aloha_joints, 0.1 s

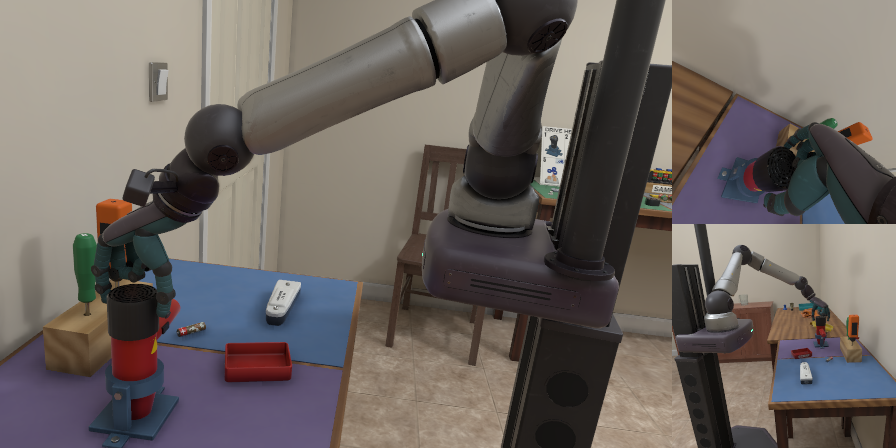R joints -87 54 -55 91 23 31 42, 474 392 165, -3 0 -100, 100 -7 -3, 47, tips 15 4 124, 15 89 125, 6 43 74, -10 40 63, -22 40 58. Torso joints 720. Base. Camera 95 907 463, 24 -93 -29, -96 -27 9
[-1.522, 0.935, -0.959, 1.587, 0.394, 0.546, 0.730, 0.49, 0.015, 0.004, 0.124, 0.015, 0.089, 0.125, 0.006, 0.043, 0.074, -0.010, 0.040, 0.063, -0.022, 0.040, 0.058, 0.720, 0.000, 0.000, 0.000]

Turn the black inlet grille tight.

[-1.208, 0.696, -0.541, 1.704, 0.321, 0.232, 0.165, 0.49, 0.015, 0.004, 0.124, 0.015, 0.089, 0.125, 0.006, 0.043, 0.074, -0.010, 0.040, 0.065, -0.022, 0.040, 0.058, 0.720, 0.000, 0.000, 0.000]
